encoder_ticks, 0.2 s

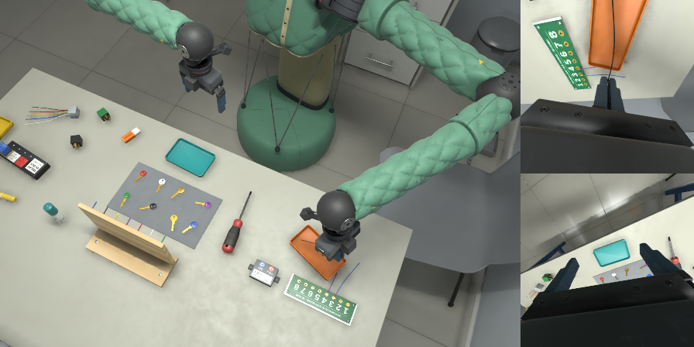R joints 101 21 -84 109 102 -96 89, 634 97 208, 0 0 -100, 0 100 0, 110. L joints 119 71 -122 98 84 -88 104, 750 632 93, 4 25 -97, -98 19 1, 3. Torso joints 512. Camera 1122 645 1108, -38 -28 -88, -60 80 1
3195,2287,1093,3286,3213,956,3060,110,3406,2852,657,3158,3003,1047,3233,3,512

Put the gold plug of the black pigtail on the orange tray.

3195,2287,1093,3286,3213,956,3060,110,3398,2853,657,3158,2999,1057,3221,0,512
